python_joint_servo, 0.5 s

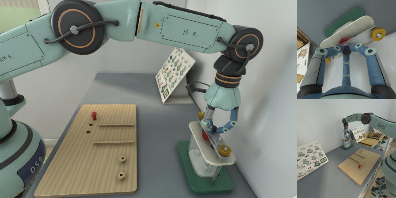R joints 4 56 39 0 80 -34, 682 -44 181, 1 0 -100, 87 50 1, 17, tips 0 -16 145, 14 9 145, -15 8 145. Torso joints 313. Base. Camera 438 -409 492, 9 86 -49, 100 -8 4
arm.servo_j([0.066, 0.976, 0.678, 0.008, 1.393, -0.586])
arm.gripper.move(0.017)
arm.move_thumb(0.000, -0.016, 0.145)
arm.move_index(0.014, 0.009, 0.145)
arm.move_middle(-0.015, 0.008, 0.145)
torso.move(0.313)
base.move(0.000, 0.000, 0.000)

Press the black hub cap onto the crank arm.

arm.servo_j([0.067, 0.994, 0.669, 0.008, 1.386, -0.587])
arm.gripper.move(0.002)
arm.move_thumb(0.000, 0.003, 0.135)
arm.move_index(-0.009, -0.004, 0.130)
arm.move_middle(0.010, -0.005, 0.128)
